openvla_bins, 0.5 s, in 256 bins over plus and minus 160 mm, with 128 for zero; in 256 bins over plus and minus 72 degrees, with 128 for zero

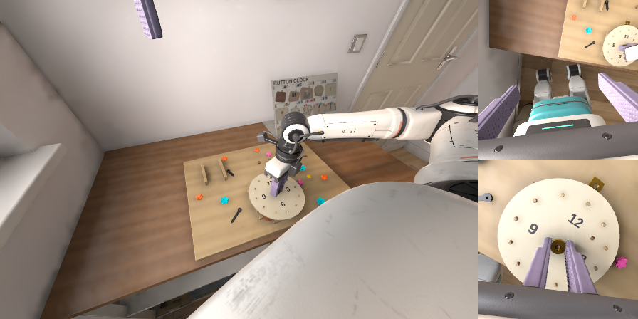R 133 109 566, 0 72 70, 72 -48 50, 22. L -139 -98 117, 0 72 70, 80 -42 43, 128. Base. Camera 542, 0 -72 -70

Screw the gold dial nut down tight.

128 129 128 128 200 198 29 128 128 128 128 128 128 255 128 128 128
